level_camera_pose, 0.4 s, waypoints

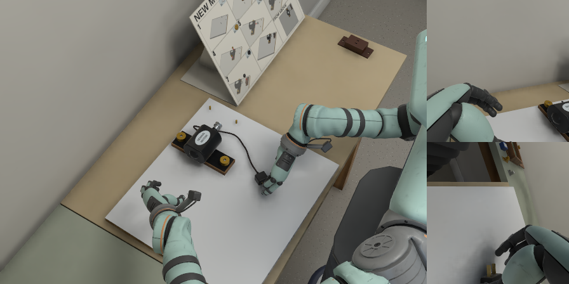R 139 1300 799, -34 93 15, -41 0 -91, 30, tips 13 10 104, 12 69 105, 5 37 62. L -100 1183 702, 34 70 63, 88 0 -48, 50, tips 13 -8 104, 18 -70 105, 4 -71 105. Base. Camera 1336, 0 82 58, 100 0 0
R535825450466593515459500409030t500500500i500500500m500500500 L475796425534570563588500452050t500500500i500500500m500500500 B500500500

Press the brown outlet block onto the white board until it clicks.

R539817452466592516458500409037t500495500i500505500 L475796425534570563588500452051
